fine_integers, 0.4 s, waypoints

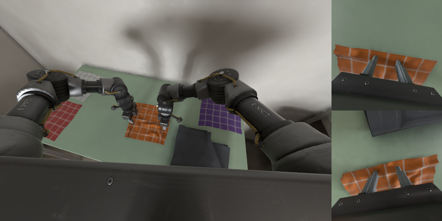R 448 21 816, 0 1 -100, -99 15 0, 50. L 483 244 816, 0 0 -100, 99 -16 0, 50. Base. Head 3 58. Camera 119 4 1516, 53 3 -85, 5 -100 0
44807,2134,81615,-20413,23859,102,4964,48345,24353,81569,23904,20348,-5,4974,0,0,0,512,10120

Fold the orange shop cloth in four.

44800,2150,81068,-20418,23853,101,4964,48304,24270,80924,23906,20339,-4,4974,3,0,3,485,10116
